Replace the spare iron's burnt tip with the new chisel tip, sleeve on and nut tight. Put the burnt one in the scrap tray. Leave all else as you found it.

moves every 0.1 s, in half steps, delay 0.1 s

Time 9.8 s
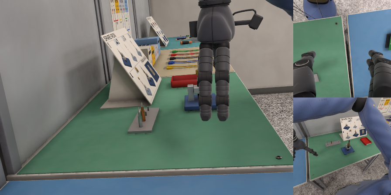C515 R530548409500600500470500405153t500408677i515590678m485590678e546456517

R504490550500498500500t500512500i500488500m500488500e523456551
R505480576500496500500t500511500i500489500m500489500e541430576
R508476592500494500500t500509499i500490499m500490499e559414587
R509472600t500507499i500489499m500489499e570412592
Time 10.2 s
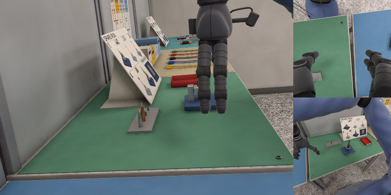C515 R530547419499600501471500404138t500419677i515579679m485579679e551447526

R508472604500496498500t500506500i500489500m500489500e557436596
R505470603500494498500t500506500i500488500m500488500e537466599
R505472601t500507500i500487500m500487500e527482599
R505470601500496500500t500508500i500488500m500488500e529486597
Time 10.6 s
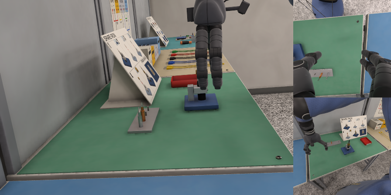C515 R532541440499600500475500403117t500427677i515566678m485566678e563433545

R507470600502494500500t500508500i500488500m500488500e532488594
R507470600502494500500t500509500i500488500m500488500e537490589
R507472598502496498500t500509500i500488500m500488500e541490588
R507474598502496498500t500510500i500488500m500488500e549486583
